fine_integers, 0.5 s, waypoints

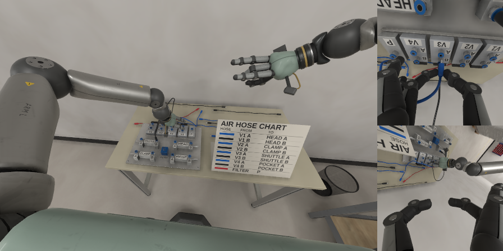R 560 -147 1315, 20 76 -62, -51 62 60, 30, tips 0 -25 129, 23 100 131, 0 23 130, -23 103 129. L 629 167 973, 47 1 -88, 0 100 0, 7, tips 0 14 144, 23 -78 145, 0 -10 146, -23 -79 145. Base. Head 6 49. Camera 133 7 1553, 65 7 -76, 10 -99 0
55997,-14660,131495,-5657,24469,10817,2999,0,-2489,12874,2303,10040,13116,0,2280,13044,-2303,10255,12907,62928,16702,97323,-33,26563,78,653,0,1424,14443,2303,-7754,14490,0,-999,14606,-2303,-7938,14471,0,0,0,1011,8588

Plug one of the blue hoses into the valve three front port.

55995,-14667,131495,-5657,24471,10815,3026,0,-2508,12866,2303,10316,12842,0,2348,13102,-2303,10251,12968,62961,16668,96235,-174,25653,-457,0,0,-265,13697,2303,-7719,14505,0,1390,13310,-2303,-7983,14465,-19,-5,0,1025,8564
